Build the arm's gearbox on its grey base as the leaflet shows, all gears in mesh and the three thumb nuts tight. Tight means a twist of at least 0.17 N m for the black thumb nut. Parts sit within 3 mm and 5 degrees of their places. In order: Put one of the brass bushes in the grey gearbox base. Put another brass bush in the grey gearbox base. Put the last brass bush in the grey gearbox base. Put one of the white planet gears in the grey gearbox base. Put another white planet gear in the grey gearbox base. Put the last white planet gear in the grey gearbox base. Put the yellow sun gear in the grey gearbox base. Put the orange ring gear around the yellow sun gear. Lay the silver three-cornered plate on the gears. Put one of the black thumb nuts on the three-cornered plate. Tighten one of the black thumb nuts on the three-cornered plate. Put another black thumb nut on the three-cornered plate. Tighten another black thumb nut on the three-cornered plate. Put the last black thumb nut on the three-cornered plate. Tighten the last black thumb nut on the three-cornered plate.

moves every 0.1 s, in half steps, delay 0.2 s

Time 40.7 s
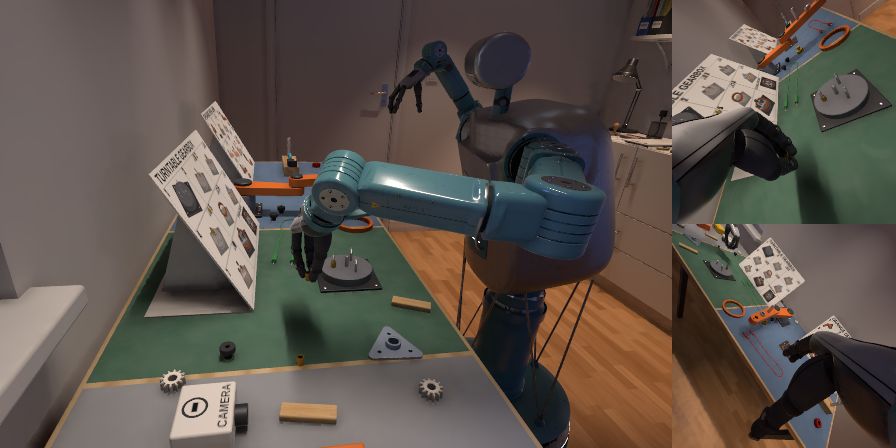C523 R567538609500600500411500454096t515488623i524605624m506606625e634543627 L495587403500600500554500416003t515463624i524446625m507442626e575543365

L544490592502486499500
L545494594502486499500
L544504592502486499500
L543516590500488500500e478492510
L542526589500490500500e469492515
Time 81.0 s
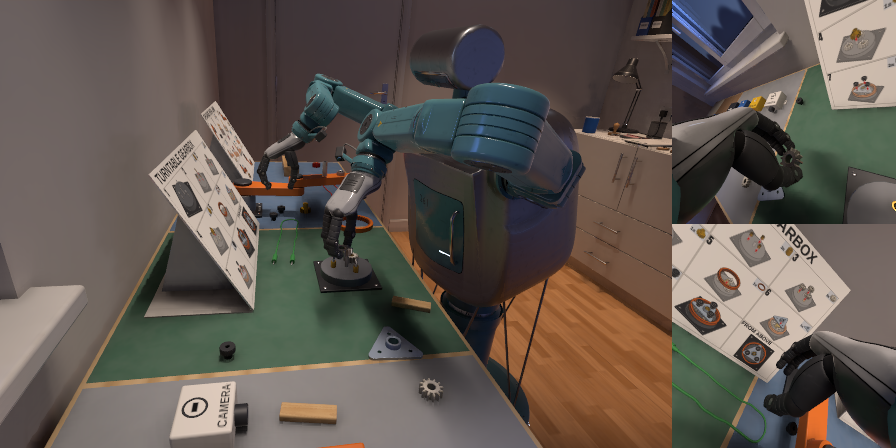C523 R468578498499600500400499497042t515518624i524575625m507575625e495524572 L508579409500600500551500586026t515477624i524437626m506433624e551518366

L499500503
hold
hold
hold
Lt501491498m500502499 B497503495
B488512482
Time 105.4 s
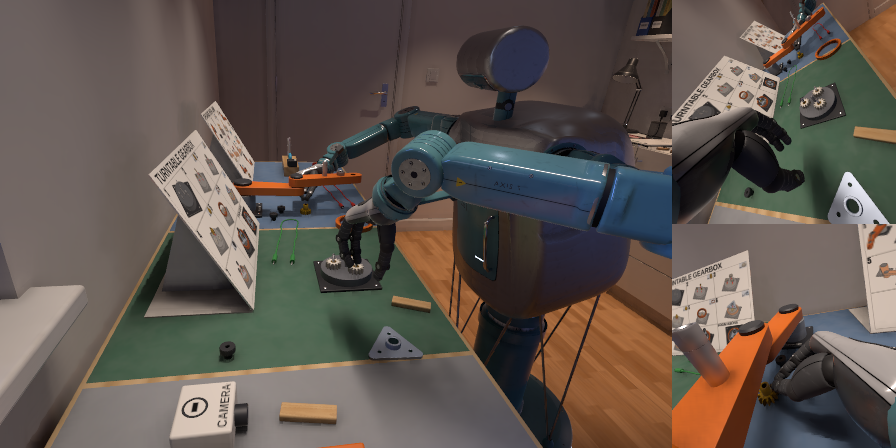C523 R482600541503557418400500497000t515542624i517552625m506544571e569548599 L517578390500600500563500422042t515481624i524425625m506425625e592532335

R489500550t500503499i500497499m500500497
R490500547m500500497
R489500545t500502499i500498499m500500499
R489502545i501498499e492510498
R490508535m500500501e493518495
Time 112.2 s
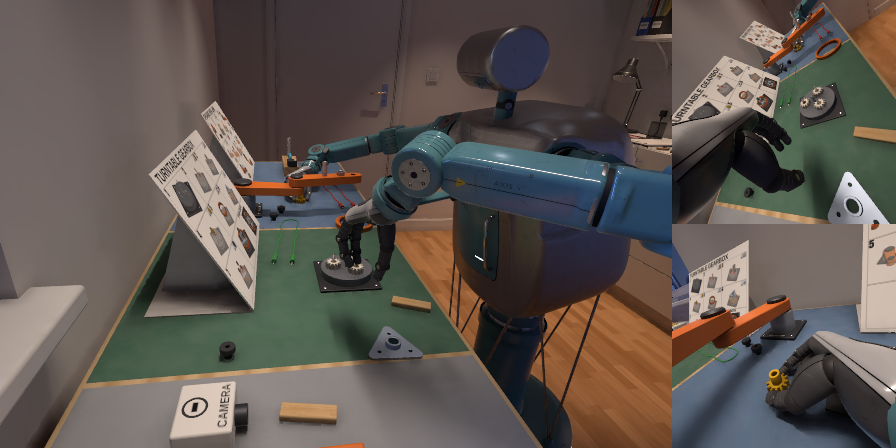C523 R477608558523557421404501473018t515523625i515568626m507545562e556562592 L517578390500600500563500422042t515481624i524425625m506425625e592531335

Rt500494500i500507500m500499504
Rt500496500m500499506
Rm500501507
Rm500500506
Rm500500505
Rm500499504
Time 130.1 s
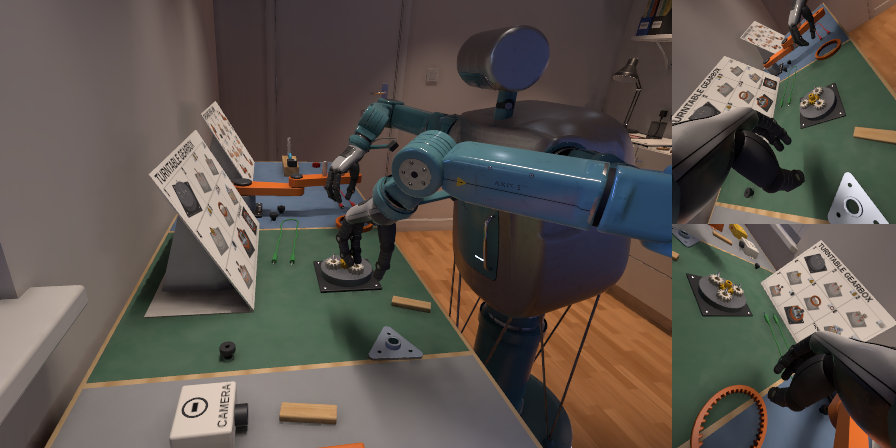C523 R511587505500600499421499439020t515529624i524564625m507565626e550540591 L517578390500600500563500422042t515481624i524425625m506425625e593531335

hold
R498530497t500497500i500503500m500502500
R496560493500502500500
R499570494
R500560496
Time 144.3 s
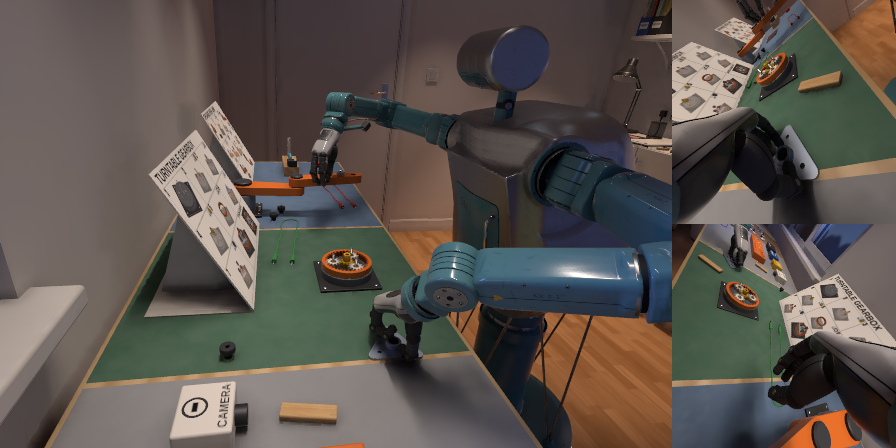C523 R497578514500600500450500413017t515531625i524562625m506563625e551541591 L530611380500600500557500418013t517474606i518434606m506457573e605544332

L502488499m500500497
L500468500m500500497
L498442501t500497499i500504499m500500497
L495430516500502500500t500498499i501503499m500500497
L487430542500508500500
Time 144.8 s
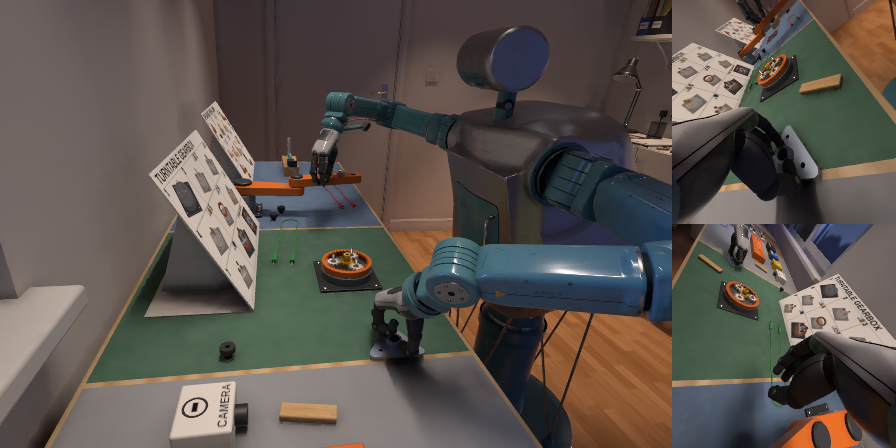C523 R497578514500600500450500413017t515531625i524562625m506563625e551541591 L530608380500600500557500418011t518472606i518436608m506456568e606544332

L480436566500516500500m500499499e446464505
L473440584500520500500i500504498e427452513
L471450592500522500500e415450520
Re500496500 L469462597500522500500
L468478598500522500500
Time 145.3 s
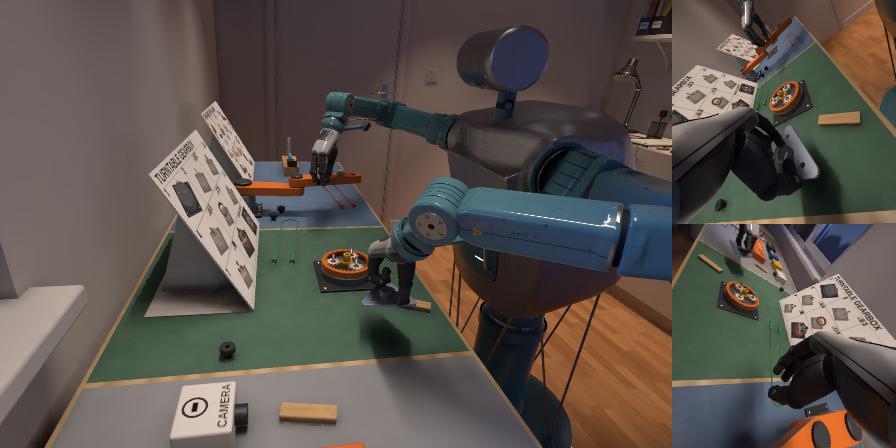C523 R497578514500600500450500413017t515531625i524562625m506563625e551540591 L526591392500600500549500413011t518472606i518435608m506456565e597537333

L468488603503524501500
L469500604503524501500
L466508604500524500500t500497498i501505497m500500499
L469518600500522500500i501506497m500500498e410494568
L471536596501518502500t499496498e421504567
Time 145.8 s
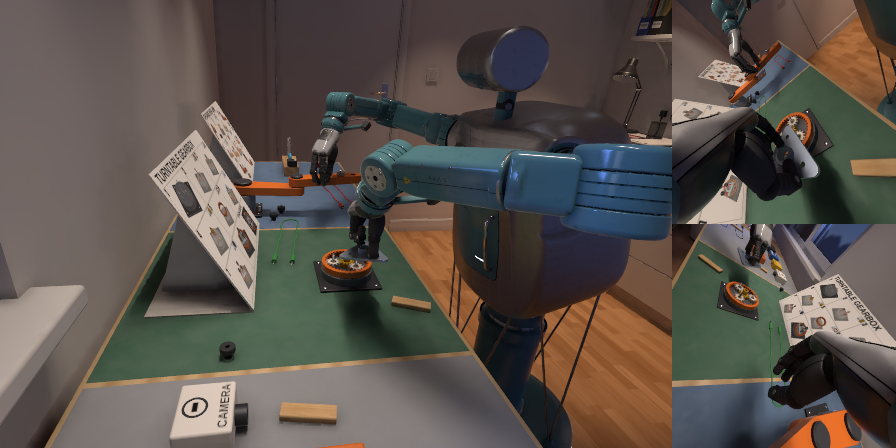C523 R497578514500600500450500413017t515531625i524562625m506563625e551540591 L518586419500600500529500404011t518472606i517435608m506455565e571528344

L478538572501512502500t499495498i501507497e442510553
L490522535i501508497
L497504506t500495498
R502498499 Lt500496498i501507497
L499500498t500498499i501505498m500499499
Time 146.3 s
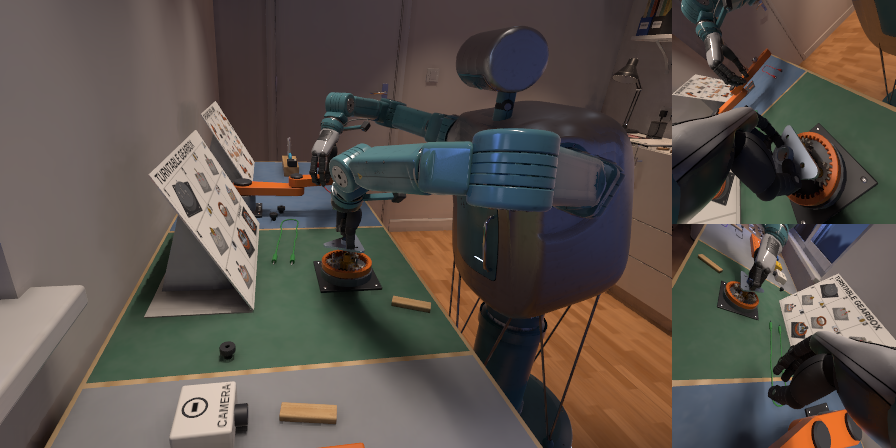C523 R497578514500600500450500413017t515531625i524562625m506563625e551540591 L512592439500600499516499401011t517472606i518435608m506455563e554528359

Lt500499499i501504498m500499500
Lm500500501
L502508499503502501500m500501502
L504522500505502504500
L505528502503502505500
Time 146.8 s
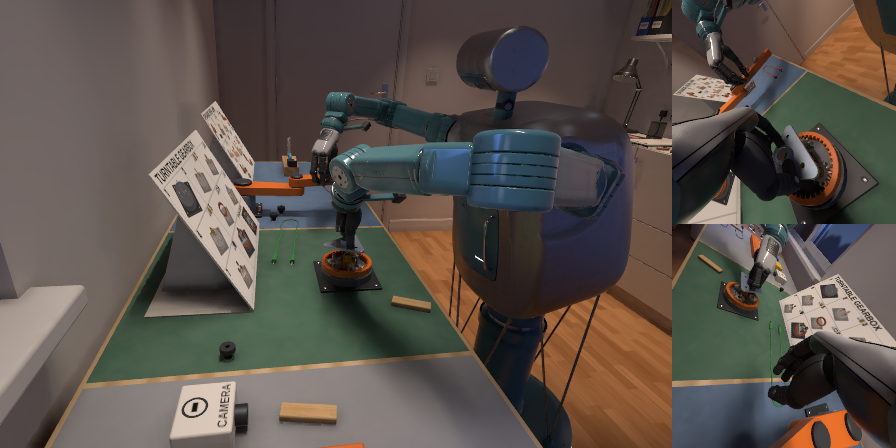C523 R497578514500600500450500413017t515531625i524562625m506563625e551540592 L511592439500600500516500401011t517472606i518435608m506455564e554528358

L504522500502502503500
L501514502
L500510500
L500508500
Lt500497499i501505498
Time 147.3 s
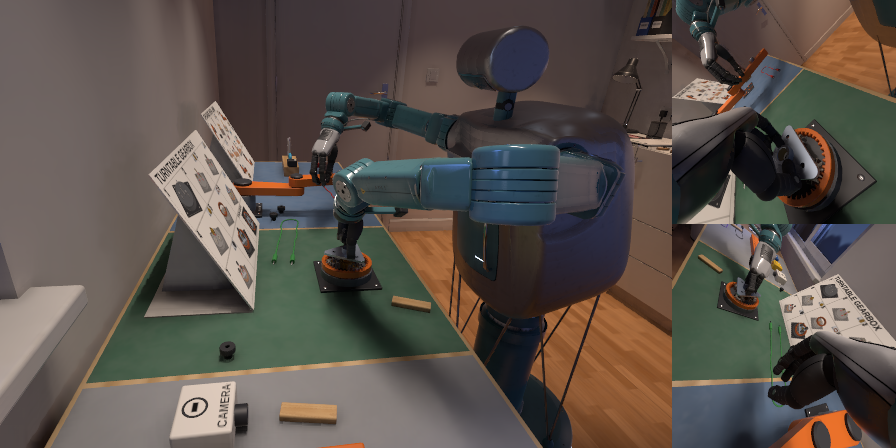C523 R497578514500600500450500413017t515531625i524562625m506563625e551540592 L512597439497600502514503401011t517472606i518435608m506456565e554532357

Lm500499499
Lt499498499i500504498
hold
L501502502m500501501
L499508503t500498499
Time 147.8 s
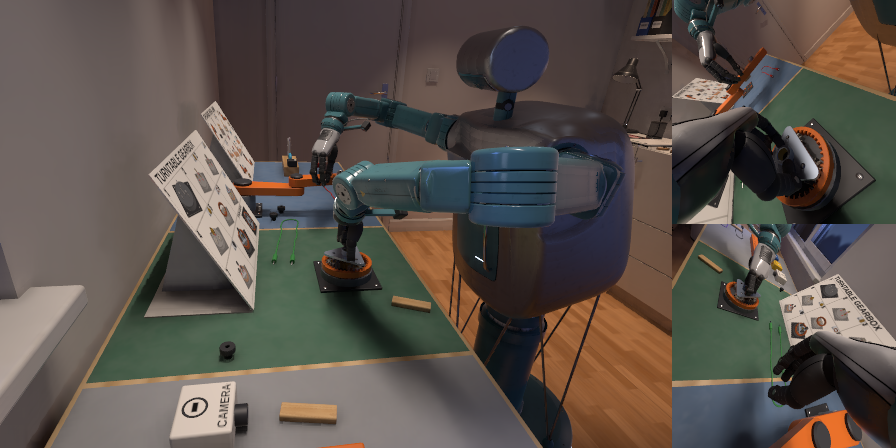C523 R497578514500600500450500413017t515531625i524562625m506563625e551540592 L512598439497600502514502401012t517472607i518436607m506455564e554533357

L500514500
L500516500t500497498i501505498
L500514500t500496498m500499499
Lt500497498
Lm500499498
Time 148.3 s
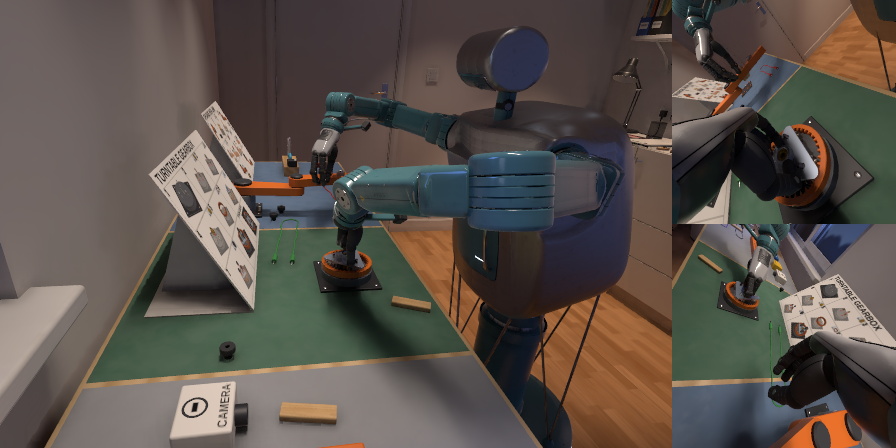C523 R497578514500600500450500413017t515531625i524562625m506563625e551540592 L512601439497600502514503401011t517472607i518436607m506456565e554534357

L501502502t500496498i501506497
Lt500495498i501507497
Lt500494498
Lt500497499i501504499
Lt501500500i501500500
Lt500501500i500499500
Lt500502500i500498500
Lt499503500i499497500
Lt499504500i499497500
Lt500504501i499497500
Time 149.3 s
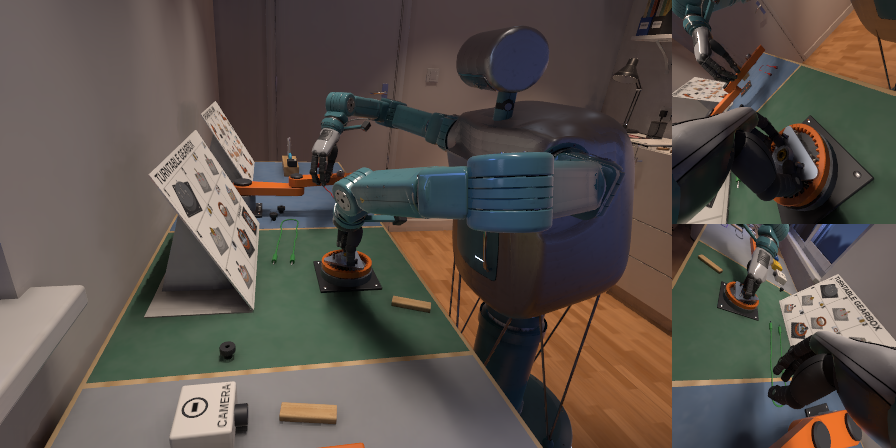C523 R497578514500600500450500413017t515531625i524562625m506563625e551540592 L512601439497600502514503401014t517473606i518434608m506455563e553534357

Lt500503500i499497500
hold
Lt500502500i500499500
L500492500
L500476500t500501501e504480500
L499454494500498500500m500502512
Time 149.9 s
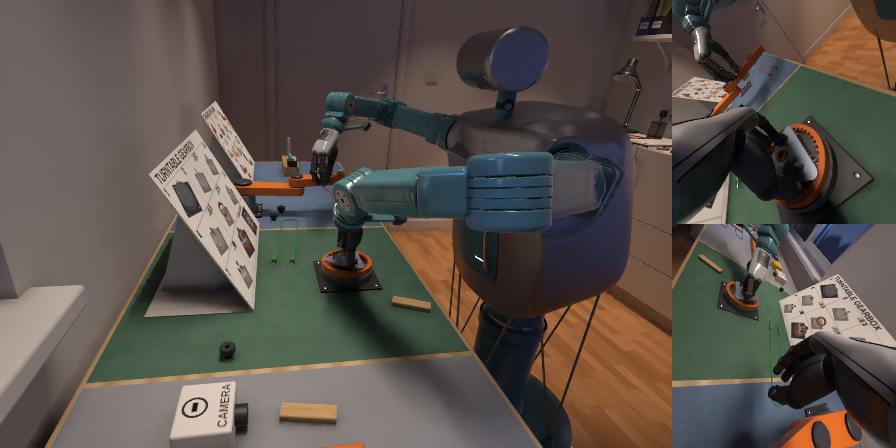C523 R497578514500600500450500413017t515531625i524562625m506563625e551540592 L512601439497600502514502401020t517477606i517430607m506455563e553534357

L501436486500496500500t500497499i500503499m500502510
L504436459500488500500t500498500i500499500m500501509
L507452423499476498500i500499500
L510468398499468498500e579488440
L510474391498464497500e588492440
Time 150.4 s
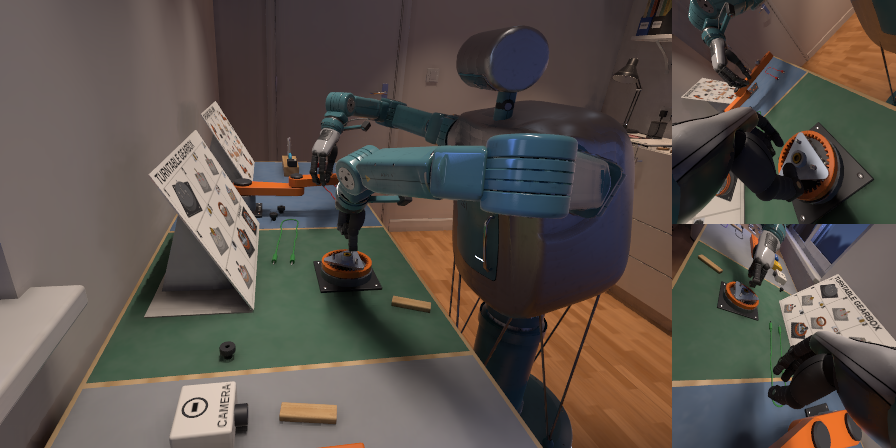C523 R497578514500600500450500413017t515531625i524562625m506563625e551540592 L513590435497600502518502402017t517476606i517431607m506457573e558528354

L510474391498464497500e589500446
L511476388500464496500e589512455
L511476388499466498500e586516461
L509476389499466498500e581520469
L508480415499472498500e560516480
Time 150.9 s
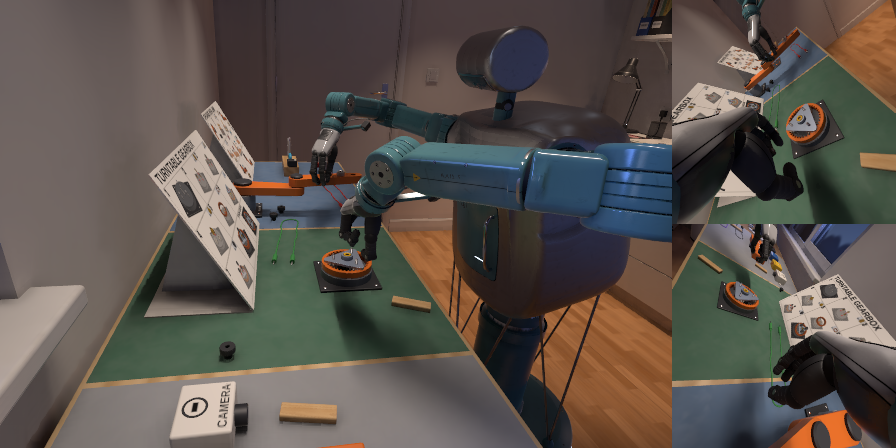C523 R497578514500600500450500413017t515531625i524562625m506563625e551540592 L516582407499600501548501412018t517476607i517430607m506457574e581528339

L503490457499486498500
hold
hold
hold
Li500500501
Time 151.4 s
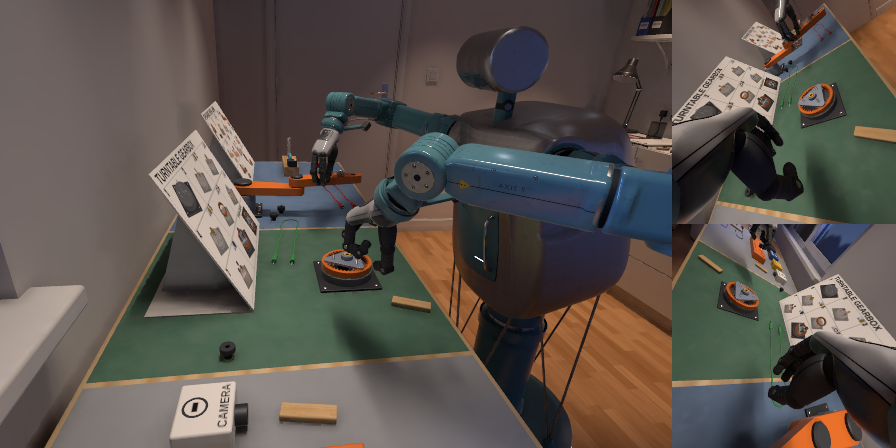C523 R497578514500600500450500413017t515531625i524562625m506563625e551540592 L517578390500600501563501423018t517476607i517430607m506457574e593531335

Lt501502504i500496506m500500504
Lt501511513i501486515m499496521
Lt502524517i504473516m498473543
Lt498527512i506471509m499448544
Lt498524504i505483503m500448528
Li503495500m502464508
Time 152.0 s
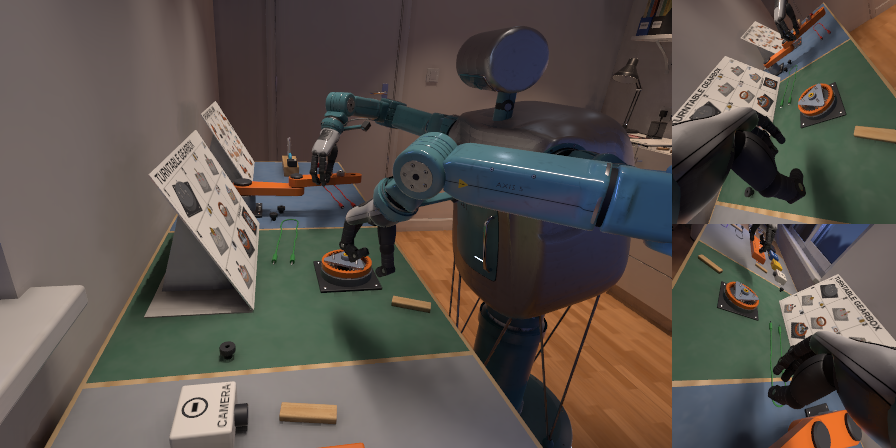C523 R497578514500600500450500413017t515531625i524562625m506563625e551540592 L517578390500600500563500423039t518487620i518414623m505452598e593531335

Lt499506499i502498500m502482500
Lt499503499
hold
L494502497t500498501i500504501m500503500
L458508487500498500500t500492501i500510501m500509500
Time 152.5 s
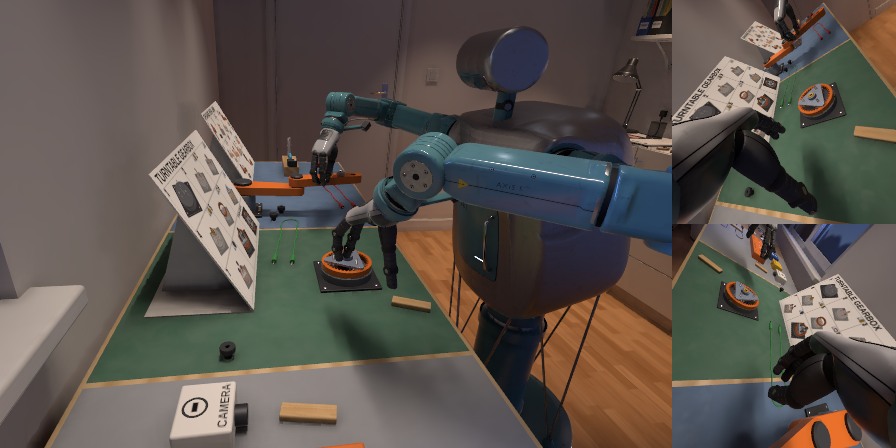C523 R497578514500600500450500413017t515531625i524562625m506563625e551540592 L517578390500600500563500423096t515511623i524396625m506395625e593531335

L419514474500496500500t500489501i500514501m500512500
L397518468500496500500t500487501i500511500m500512500
L395518467500496500500i500510500m500512500e420494533
L395518467498496501500i500511500m500512500e418498539
L395518467498496501500t500497498i500511500m500512500e420504545
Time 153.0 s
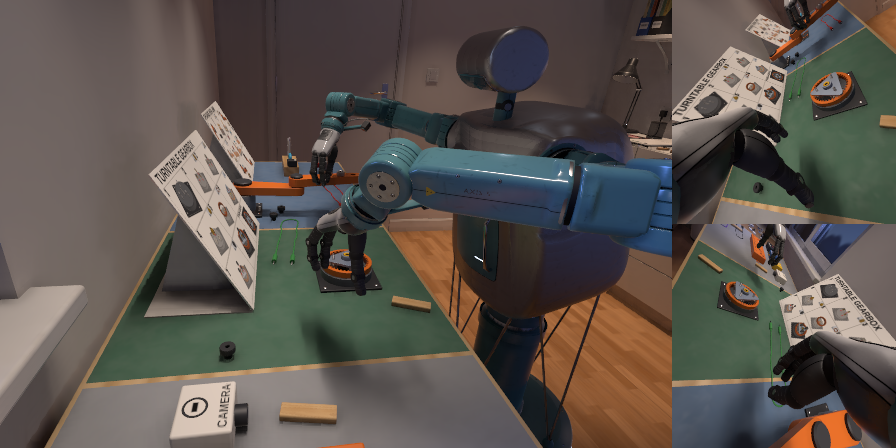C523 R497578514500600500450500413017t515531625i524562625m506563625e551540592 L504581385500600501565500424079t515502626i524409626m507406625e583530338

L395518467498494501500t500493499i500511500m500512500
L399516467t500490500i500512500m500512500
L413516471499496503500t500489500i500506500m500505500
L425514476t500489500i500505500m500505500
L434510480498496501500t500489500
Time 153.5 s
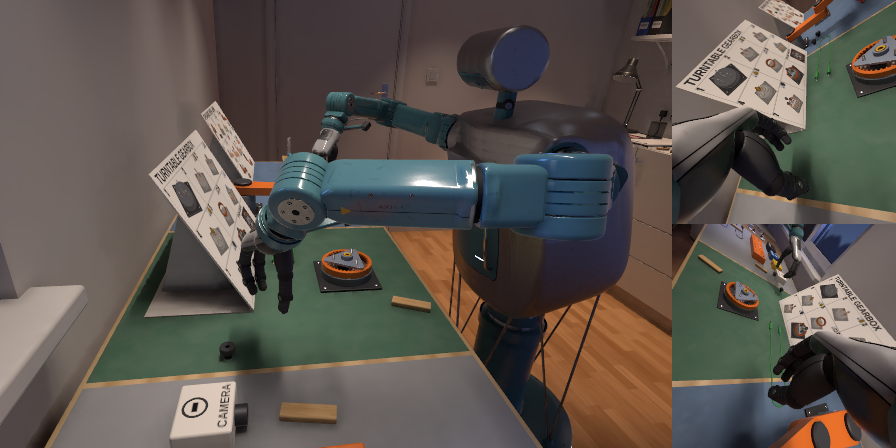C523 R497578514500600500450500413017t515531625i524562625m506563625e551540591 L477585377501600500568500426050t515490624i524426626m506425625e561533351

L456508488t500499500i500503500
L481504495t499500500i500501500
Lt500497500
Lt500494499i500502499m500502499
Lt500498500i500499500m500501500
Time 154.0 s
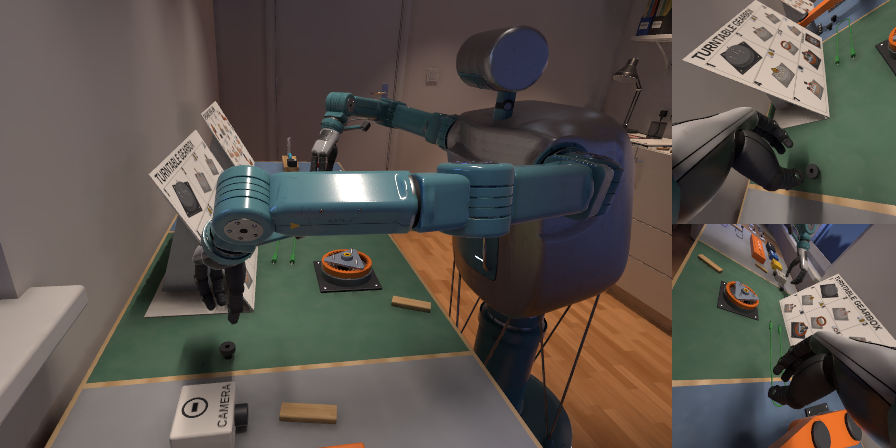C523 R497578514500600500450500413017t515531625i524562625m506563625e551540591 L463588372501600500569500428035t515481625i524431626m506430625e546539365

L502510499t500498500i500499500
L506536499m500499500
L508556498
L505560497e508520489
L503552498e504518495
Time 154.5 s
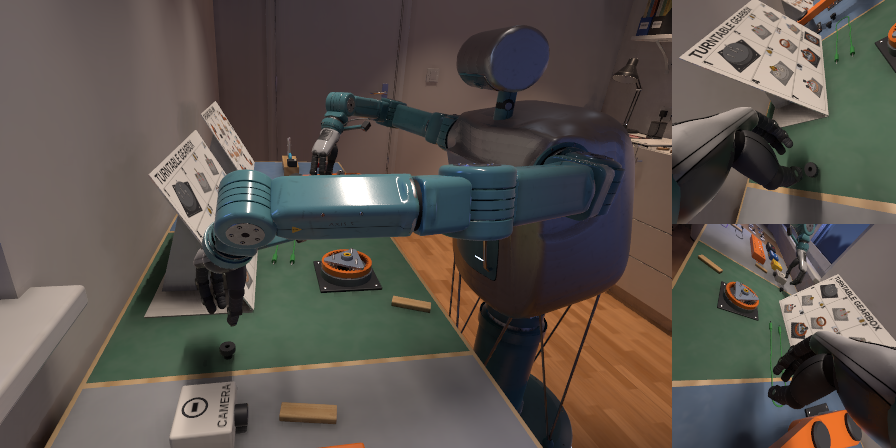C523 R497578514500600500450500413017t515531625i524562625m506563625e551540591 L464591372500600500569500428030t515476624i524431626m506431625e547540364

L502540499
L500532500
L500526500
L500518500
L500508500
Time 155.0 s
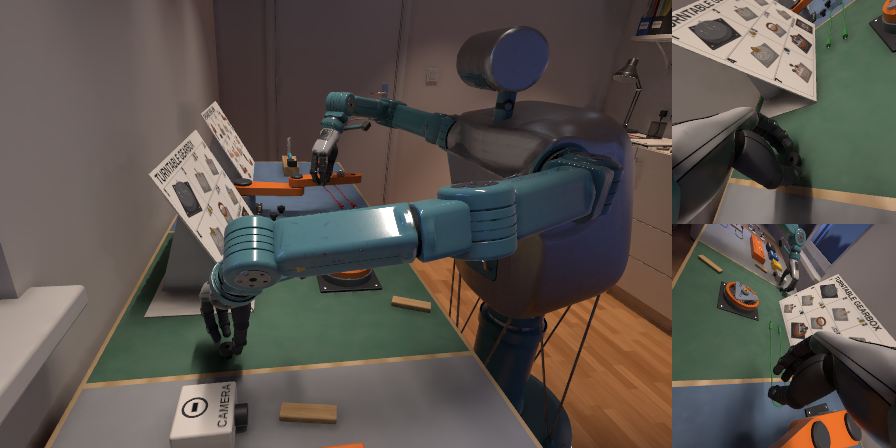C523 R497578514500600500450500413017t515531625i524562625m506563625e551540592 L464603372500600500569500428030t515476624i524431626m506431625e548546363

hold
hold
hold
Lt500495500i500505500m500504500
hold
Lt500495500i500506500m500504501
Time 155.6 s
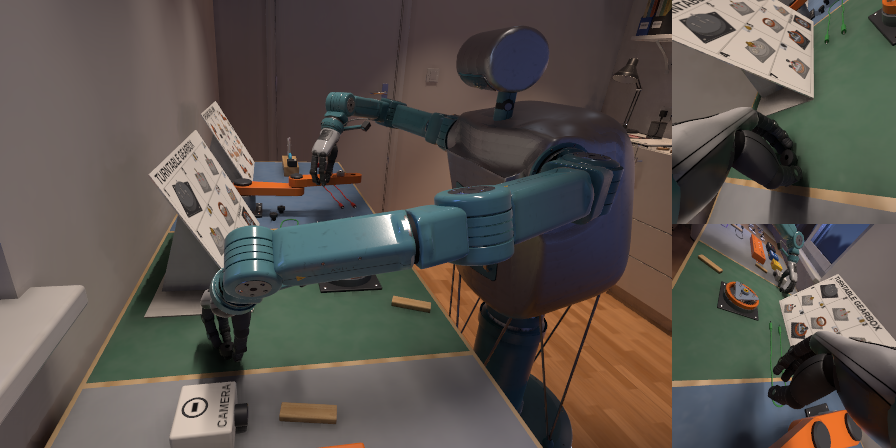C523 R497578514500600500450500413017t515531625i524562625m506563625e551540592 L464606372500600500569500428029t515475624i524431626m506431625e548547363

Lt500495500i500506500m500504500
Li500506500m500505500
Lt499501500i500506500m500501500
Lt500496499i500502499m500502499
Lt500491497i499502498m500503498
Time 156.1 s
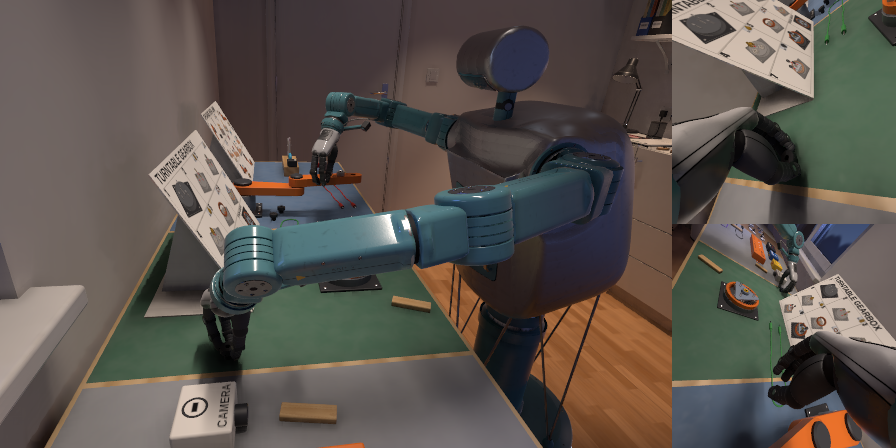C523 R497578514500600500450500413017t515531625i524562625m506563625e551540592 L464605372500600500569500428018t516471625i524439626m507436626e548547363

Lt501490497
Li499503499m500504499
L500492500t501492498
L500472500
L502448503499498503500
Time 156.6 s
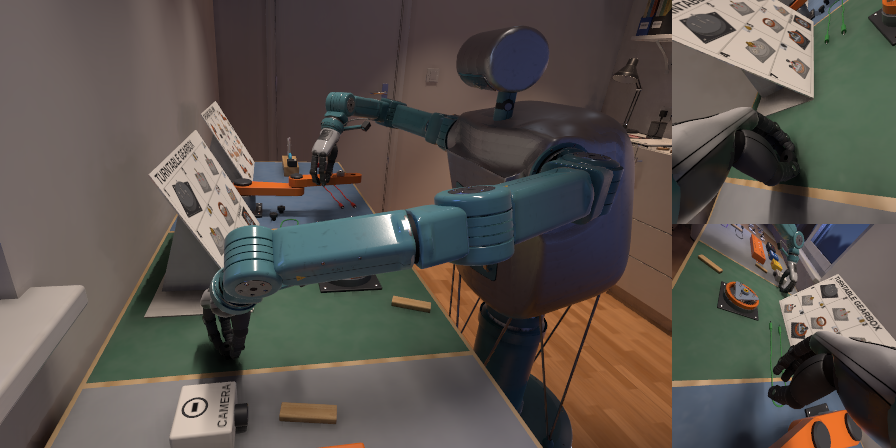C523 R497578514500600500450500413017t515531625i524562625m506563625e551540592 L464606372500600500569500428016t515469624i524439625m507436625e548547363

L509430511500492500500
L518428520500484500500e536440462
L531442535500472500500t501492498i499504499m499505498
L545458548500464500500t501491498i499505499m499506498
L552472556500458500500t501489497
